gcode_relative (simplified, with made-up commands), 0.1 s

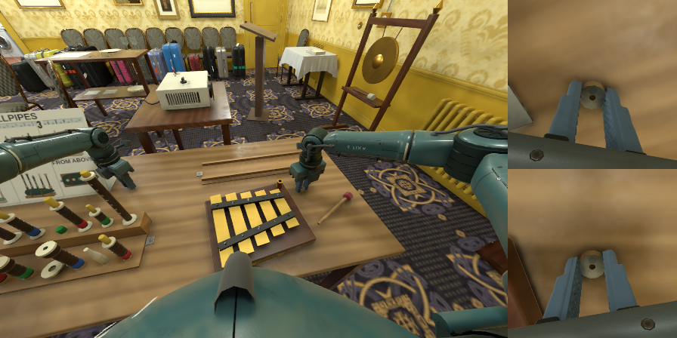R 509 -216 18, 0 -1 -100, 32 -95 1, 22. L 573 434 18, 1 -1 -100, -46 -89 1, 22. Base. Camera 112 -6 501, 73 -6 -69, -8 -100 0

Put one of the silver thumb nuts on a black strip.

T1 G91 G1 X0.0 Y0.4 Z11.3 A0.0 B0.0 C0.0 S0.0
T2 G91 G1 X0.0 Y-0.1 Z9.1 A0.0 B0.0 C0.0 S0.0
